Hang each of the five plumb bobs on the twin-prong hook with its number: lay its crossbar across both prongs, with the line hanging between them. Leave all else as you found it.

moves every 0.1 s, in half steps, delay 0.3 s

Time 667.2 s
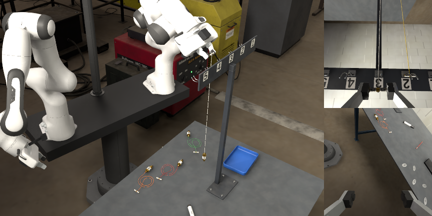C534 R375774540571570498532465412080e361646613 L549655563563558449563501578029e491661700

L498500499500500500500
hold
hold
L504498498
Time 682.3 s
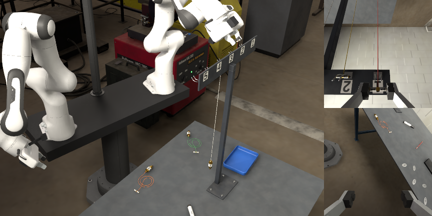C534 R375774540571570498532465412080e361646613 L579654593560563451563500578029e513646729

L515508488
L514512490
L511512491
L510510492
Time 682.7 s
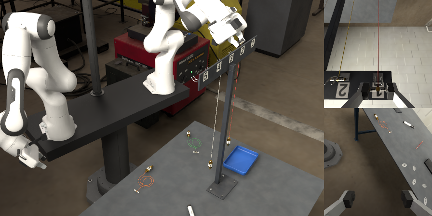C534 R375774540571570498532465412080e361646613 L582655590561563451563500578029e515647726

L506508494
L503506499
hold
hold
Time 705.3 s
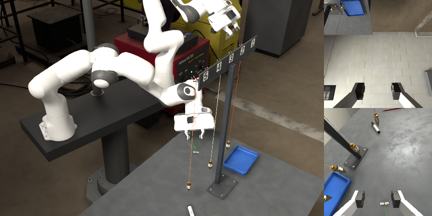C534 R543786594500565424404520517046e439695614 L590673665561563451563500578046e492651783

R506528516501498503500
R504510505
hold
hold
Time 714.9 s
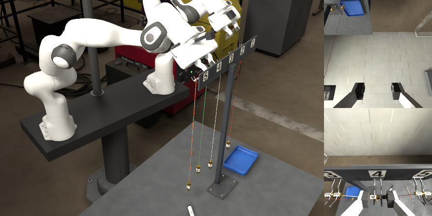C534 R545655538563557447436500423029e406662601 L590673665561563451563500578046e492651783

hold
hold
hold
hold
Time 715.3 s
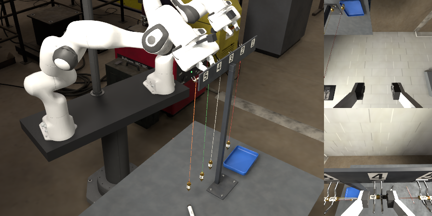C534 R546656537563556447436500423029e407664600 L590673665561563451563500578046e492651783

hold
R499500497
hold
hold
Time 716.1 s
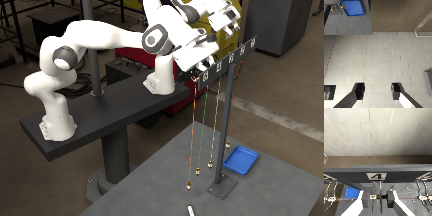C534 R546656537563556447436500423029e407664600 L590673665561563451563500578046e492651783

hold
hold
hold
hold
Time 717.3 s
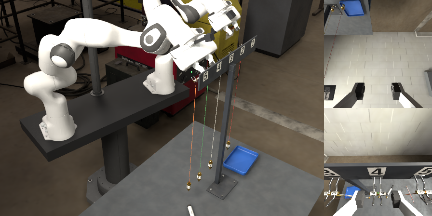C534 R543656539563556447436500423046e405662601 L591673665561563451563500578046e492651783

R433486556
R438490552
R448494542
R458494534
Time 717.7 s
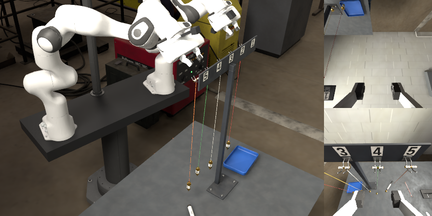C534 R531653549564556447436500423046e393651611 L590673665560563451563500578046e492651783

R473494523
R484496513
hold
hold
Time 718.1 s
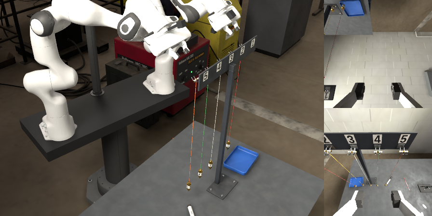C534 R520651558564556447436500423046e383645629 L590673665560563451563500578046e492651783

R500500500
hold
hold
hold
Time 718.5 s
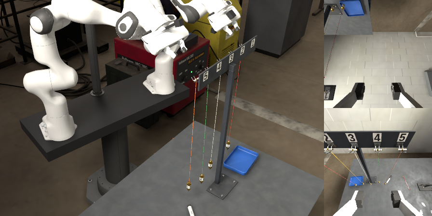C534 R519651559563556447436500423046e382644632 L590673665561563451563500578046e492651783

hold
hold
hold
hold
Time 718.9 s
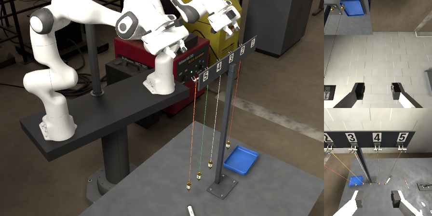C534 R519651559563556447436500423046e382644633 L590673665561563451563500578046e492651783

hold
hold
hold
hold
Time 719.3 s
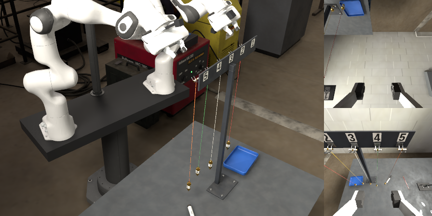C534 R519651559563556447436500423046e382644633 L590673665561563451563500578046e492651783

hold
hold
hold
hold
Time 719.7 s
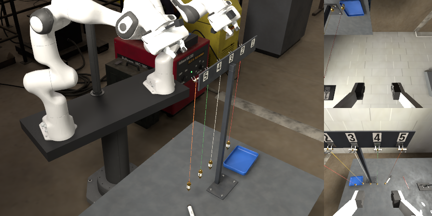C534 R519651559563556447436500423046e382644633 L590673665561563451563500578046e492651783

hold
hold
hold
hold
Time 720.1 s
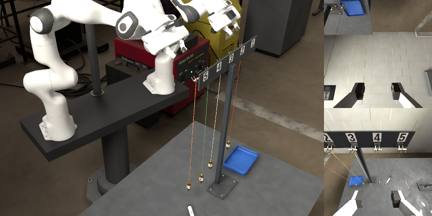C534 R519651559563556447436500423046e382644633 L590673665561563451563500578046e492651783

hold
hold
hold
hold
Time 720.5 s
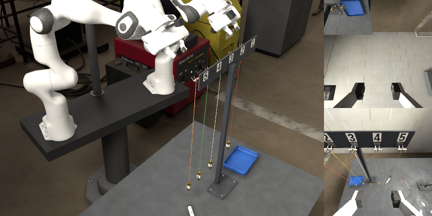C534 R519651559563556447436500423046e382644633 L590673665561563451563500578046e492651783

hold
hold
hold
hold
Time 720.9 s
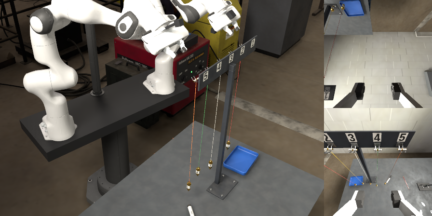C534 R519651559563556447436500423046e382644633 L590673665561563451563500578046e492651783

hold
hold
hold
hold
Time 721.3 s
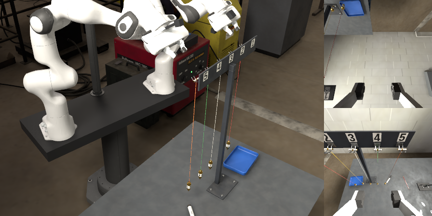C534 R519651559563556447436500423046e382644633 L590673665561563451563500578046e492651783

hold
hold
hold
hold
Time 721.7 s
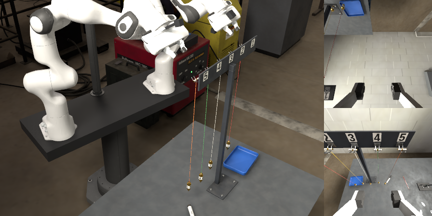C534 R519651559563556447436500423046e382644633 L590673665561563451563500578046e492651783

hold
hold
hold
hold
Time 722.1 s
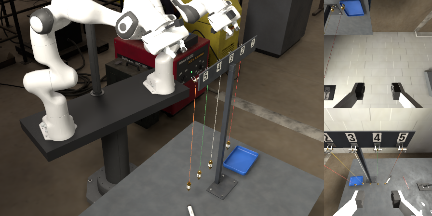C534 R519651559563556447436500423046e382644633 L590673665561563451563500578046e492651783

hold
hold
hold
hold
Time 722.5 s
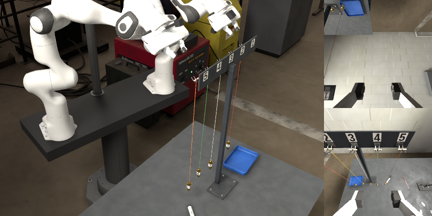C534 R519651559563556447436500423046e382644633 L590673665561563451563500578046e492651783

hold
hold
hold
hold
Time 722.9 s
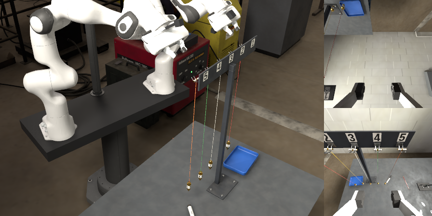C534 R519651559563556447436500423046e382644633 L590673665561563451563500578046e492651783

hold
hold
hold
hold
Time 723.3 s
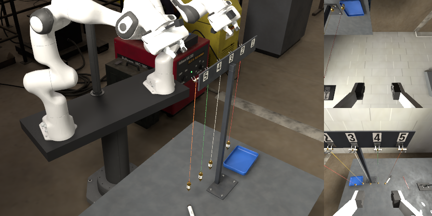C534 R519651559563556447436500423046e382644633 L590673665561563451563500578046e492651783

done
